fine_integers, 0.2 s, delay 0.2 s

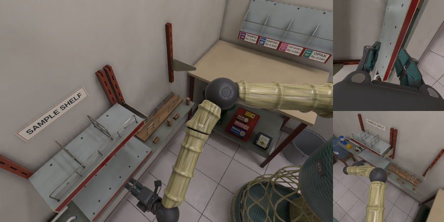R 876 203 113, 83 -30 -46, -43 17 -89, 50. Base. Camera 617 352 951, 22 -58 -79, -96 -29 -6
87600,20291,11270,-12933,18685,-11219,4955,0,0,0

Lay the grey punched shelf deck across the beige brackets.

89703,19535,6798,-11580,16651,-13106,4954,3,0,0
